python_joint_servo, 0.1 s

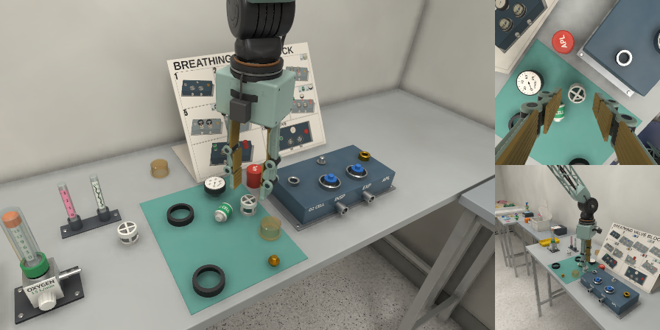R joints 11 44 96 0 40 50, 835 -151 79, 0 0 -100, -87 -50 0, 58. Torso joints 145. Base. Camera 367 147 512, 70 -43 -57, -50 -86 4
arm.servo_j([0.184, 0.759, 1.679, -0.005, 0.701, 0.865])
arm.gripper.move(0.058)
torso.move(0.145)
base.move(0.000, 0.000, 0.000)

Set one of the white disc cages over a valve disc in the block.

arm.servo_j([0.184, 0.766, 1.679, -0.002, 0.694, 0.862])
